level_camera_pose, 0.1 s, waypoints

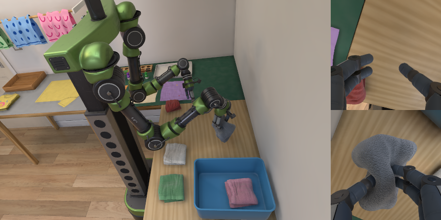R 156 870 807, 0 100 0, -82 1 -57, 18, tips 0 -18 146, 12 17 147, -12 17 147. L 12 952 1143, 2 100 -7, 24 -7 -97, 42, tips 0 30 145, 12 -29 147, -12 -29 147. Base. Camera 1062, -11 66 74, 99 17 0
R539718452500600500418501443018t500500500i500500500m500500500 L503738536502600493524493403042t500500500i500500500m500500500 B500500500

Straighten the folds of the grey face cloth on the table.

R539717452500600500418500443016t500501500i500498499m500498499 L503738536502600493524492403042t500501500i500499500 B499500500
